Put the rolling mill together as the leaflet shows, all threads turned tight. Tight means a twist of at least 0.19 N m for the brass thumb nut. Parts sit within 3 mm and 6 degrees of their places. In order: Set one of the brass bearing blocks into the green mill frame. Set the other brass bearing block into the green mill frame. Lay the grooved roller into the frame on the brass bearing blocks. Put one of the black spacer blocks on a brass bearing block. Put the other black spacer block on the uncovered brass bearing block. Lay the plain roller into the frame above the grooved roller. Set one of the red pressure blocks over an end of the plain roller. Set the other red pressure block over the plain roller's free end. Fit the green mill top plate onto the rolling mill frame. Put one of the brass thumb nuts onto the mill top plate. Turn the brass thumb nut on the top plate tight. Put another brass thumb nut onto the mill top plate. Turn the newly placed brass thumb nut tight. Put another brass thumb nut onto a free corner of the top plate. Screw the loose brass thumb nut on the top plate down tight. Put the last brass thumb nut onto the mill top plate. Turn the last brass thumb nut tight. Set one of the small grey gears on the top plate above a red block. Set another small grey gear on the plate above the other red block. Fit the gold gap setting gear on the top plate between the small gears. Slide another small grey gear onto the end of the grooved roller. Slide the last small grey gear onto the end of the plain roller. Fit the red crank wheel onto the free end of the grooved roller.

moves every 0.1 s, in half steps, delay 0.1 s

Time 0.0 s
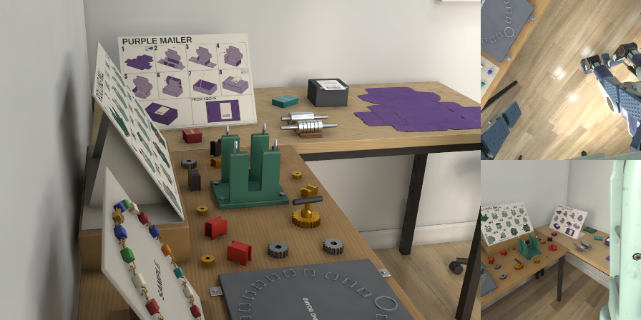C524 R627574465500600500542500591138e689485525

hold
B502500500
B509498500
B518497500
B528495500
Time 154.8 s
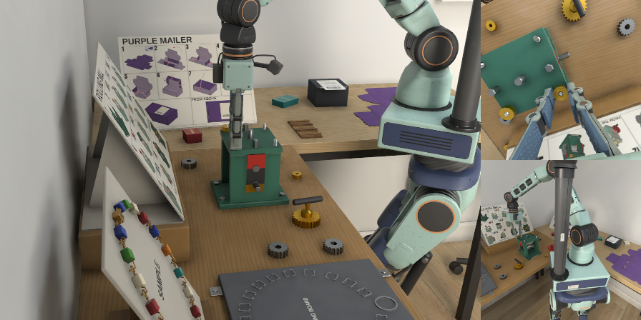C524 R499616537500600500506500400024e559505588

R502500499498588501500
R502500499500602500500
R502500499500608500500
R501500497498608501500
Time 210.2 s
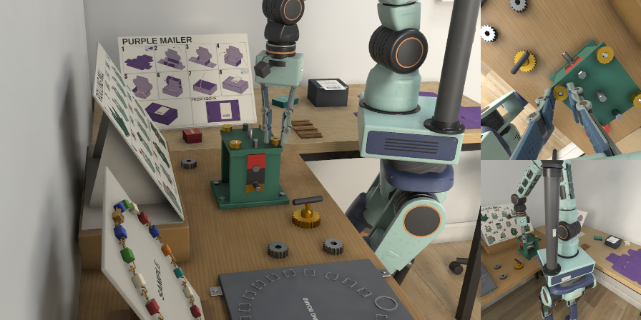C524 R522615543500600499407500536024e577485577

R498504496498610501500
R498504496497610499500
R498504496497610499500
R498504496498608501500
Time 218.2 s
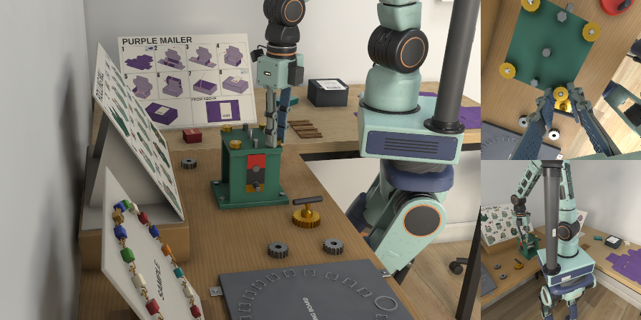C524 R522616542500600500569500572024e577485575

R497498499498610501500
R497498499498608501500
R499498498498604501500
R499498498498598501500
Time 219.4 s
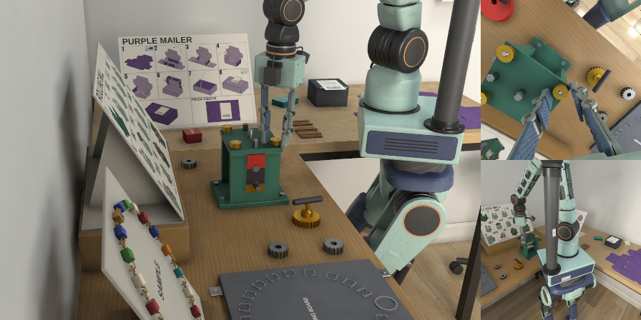C524 R522616542499600500590500457034e578485574

R500500500500494500500
R500500500501460502500
R500500500501424502500
R503500501500404500500
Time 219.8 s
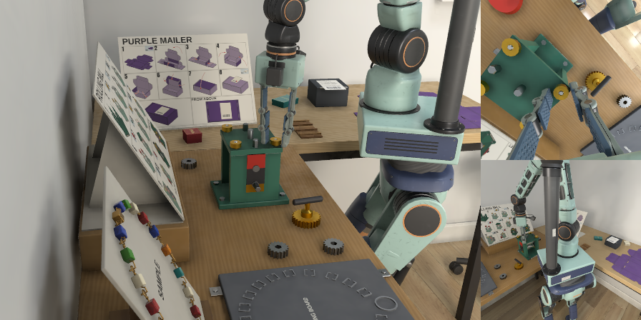C524 R522616542499600500597501476034e578485574

R500500500502396499500
R500500500503390501500
R500500500500390500500
R501500502500390500500
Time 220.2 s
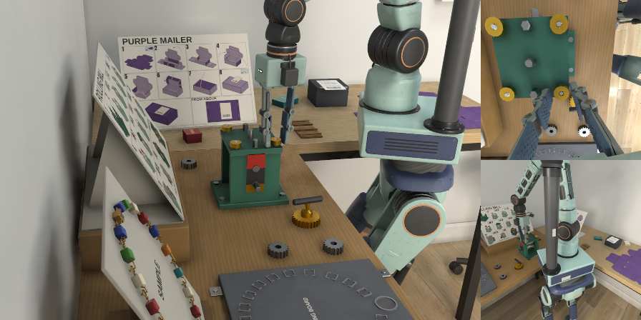C524 R522616542499600500585501553034e578485575

R498500501500394500500
R500500500500392500500
R500500500501390502500
R500500500501390502500
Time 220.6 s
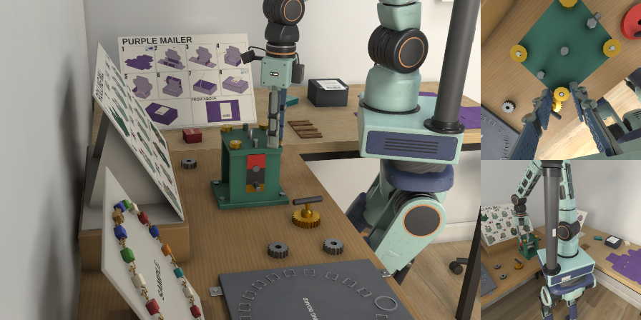C524 R522616542500600499520501598034e577485576

R500500500500390500500
R500500500502394499500
R500500500503394501500
R500500500500392500500e500500496
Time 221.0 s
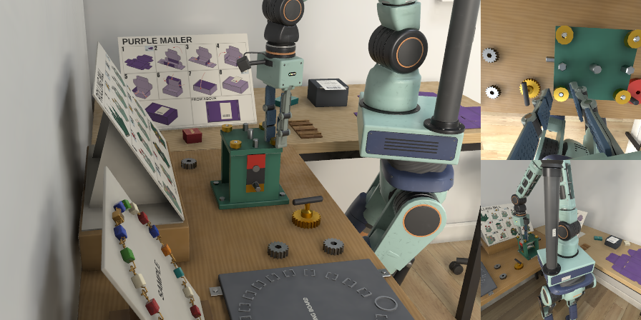C524 R522616542500600499441501581034e577485577

R500500500500390500500
R500500500500392500500
R500500500501392502500
R500500500501394502500
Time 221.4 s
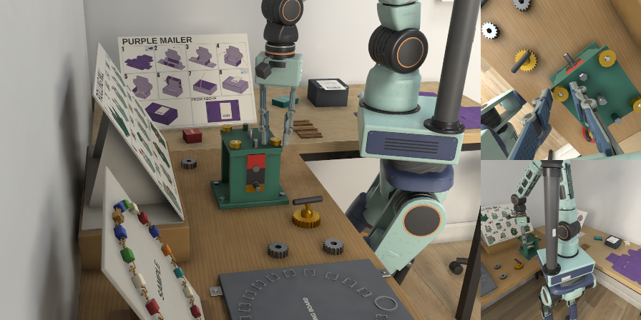C524 R522616542501600499401501511034e576485577

R500500500502390499500
R500500500502392499500
R500500500500392500500
R500500500501394502500
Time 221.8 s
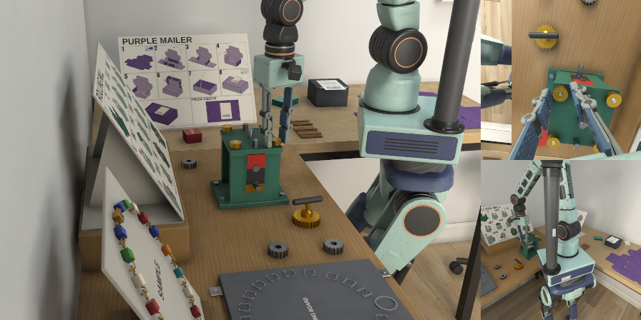C524 R522616542501600500424501435034e576485577

R500500500501394502500
R500500500500398500500
R500500500500410500500
R500500500500446500500
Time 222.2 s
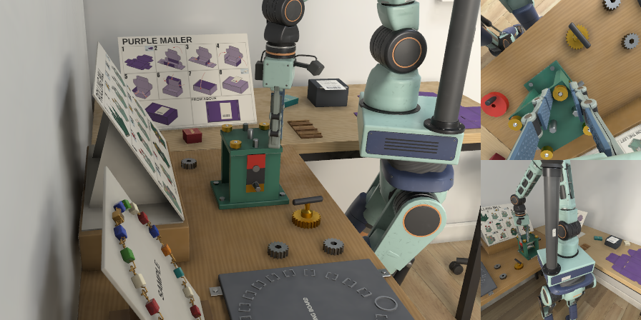C524 R522616542500600500492500400034e575485578

hold
R500500500500498500500
R500500500500500500484
hold
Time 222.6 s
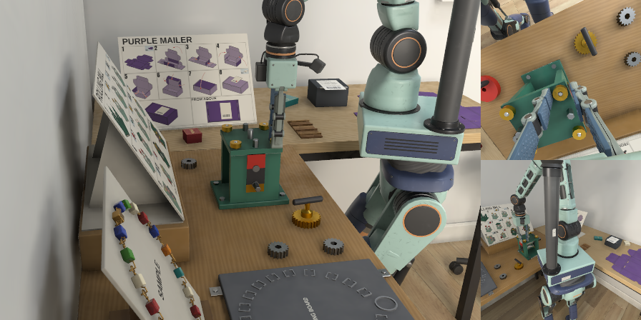C524 R522616542500600500508500400033e575485578

hold
hold
R499500498500508500500
R499500498500540500500
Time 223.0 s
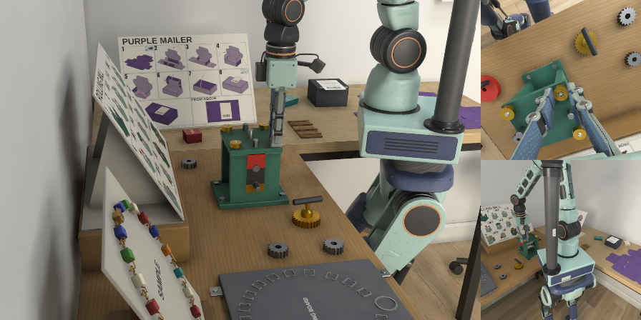C524 R522616542500600500507500400024e575485578

R499500498500574500500
R499500498500596500500
R499500498498606501500
R499500498498606501500
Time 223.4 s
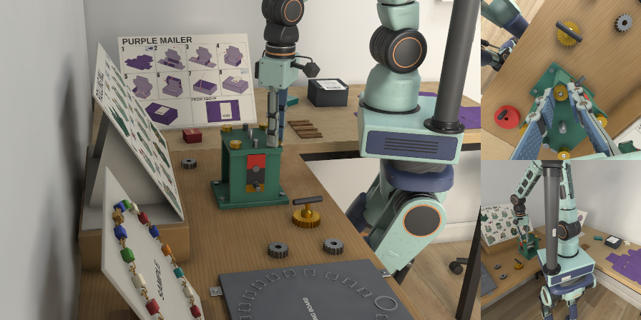C524 R522616542500600501451501413024e575485578

R499500498497608499500
R499500498497608499500
R499500498498608501500
R499500498500608500500
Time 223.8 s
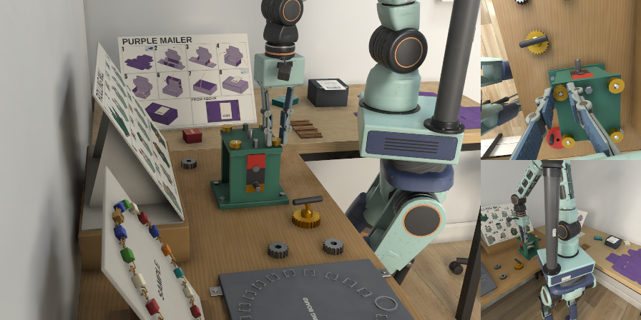C524 R522616543501600500403501476024e576485577

R499500498500608500500
R499500498498608501500
R499500498498608501500
R498500496498610501500
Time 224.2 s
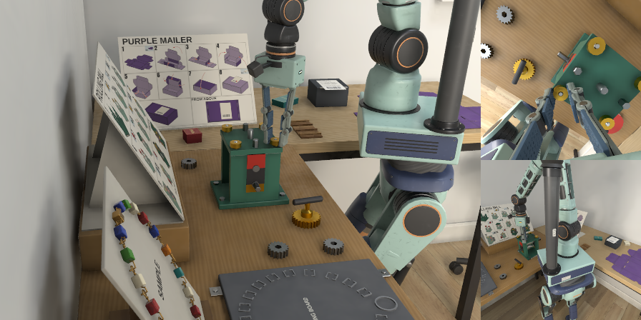C524 R522616543500600499417500555024e577485577

R498500496497608499500
R499500498497608499500
R497500499498608501500
R497500499498610501500
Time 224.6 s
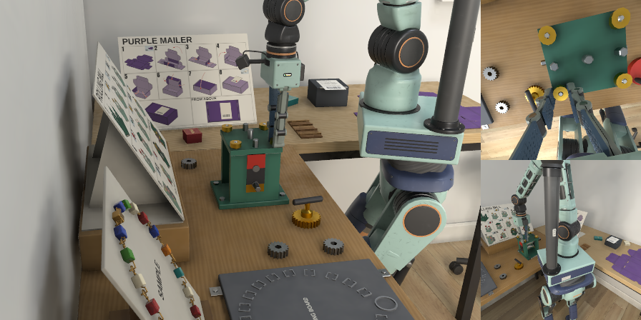C524 R522616543500600499483501599024e577485576

R497500499498610501500
R497500499498610501500
R497500499498608501500
R497500499498608501500
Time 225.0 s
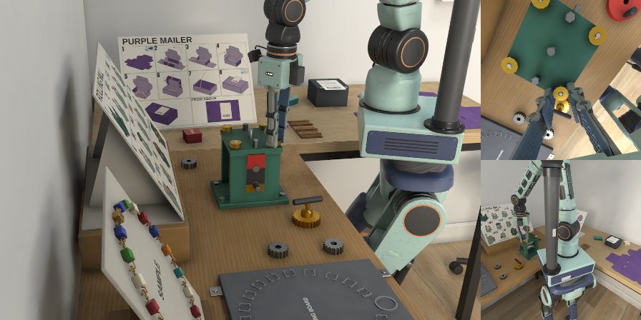C524 R522616542499600500561500579024e578485575

R497500499498610501500
R497500499498608501500
R499500498498608501500
R499500498498602501500
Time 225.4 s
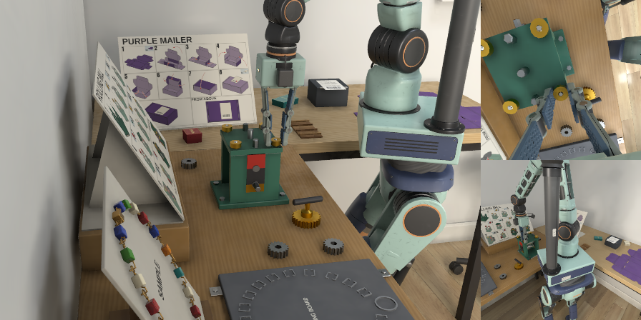C524 R522616542499600500600500509024e578485574

R499500498498590501500
R499500498498556501500
hold
R499500498500502500500
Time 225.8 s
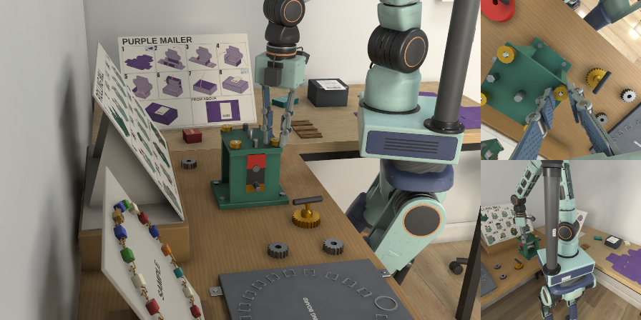C524 R522616542499600500590501457024e578485574

hold
hold
R499500498500500500510
hold
hold
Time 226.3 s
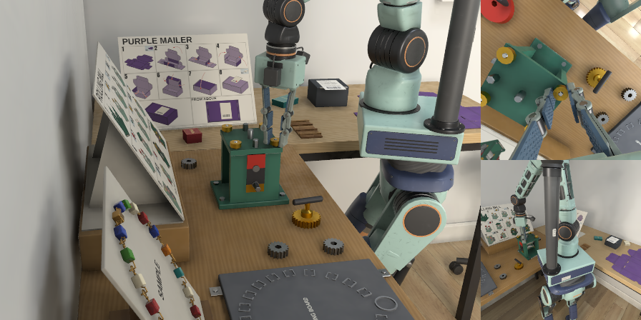C524 R522616542499600501590501456031e578485574

R501500502500498500500
R501500502500494500500
R500500500500466500500
R500500500500434500500
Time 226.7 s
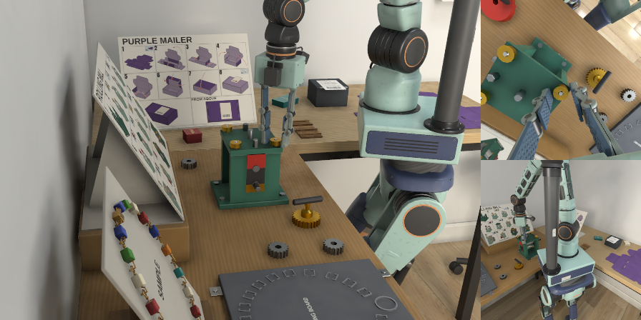C524 R522616542499600500592501461034e578485574

R500500500500412500500
R500500500501398502500
R500500500501392502500
R501500502500394500500
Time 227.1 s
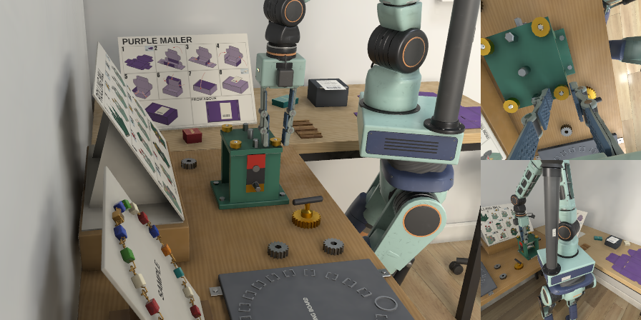C524 R522616542499600500596501529034e578485575

R501500502500392500500
R500500500500390500500
R500500500500392500500
R500500500501394502500
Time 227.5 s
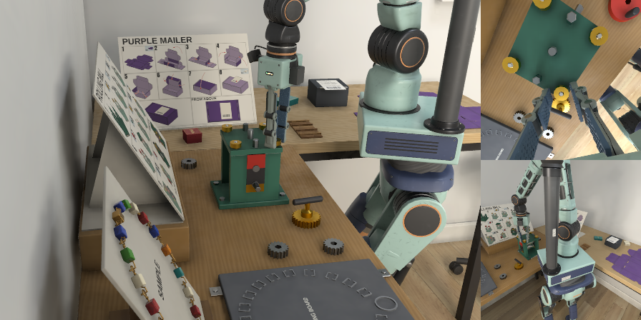C524 R522616542499600499544501590034e578485576

R500500500501392502500
R500500500502390499500
R498500501502392499500
R500500500500392500500
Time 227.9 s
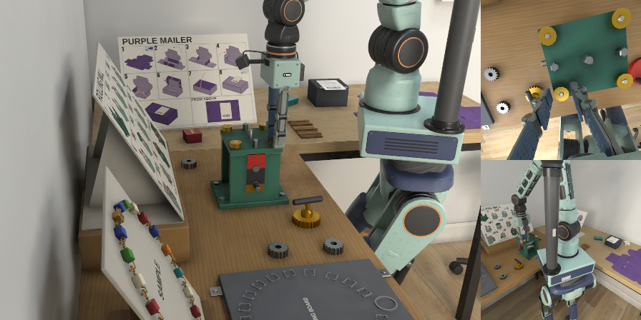C524 R522616542500600499454501589034e577485577

R502500499501392502500
R500502500501390502500
R500500500500392500500
R498500501502392499500
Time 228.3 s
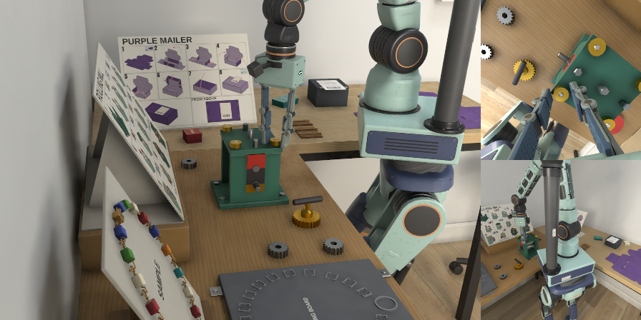C524 R522616542500600499407501536034e576485577

R500500500503394501500
R500500500500390500500
R500500500500392500500
R500500500500394500500
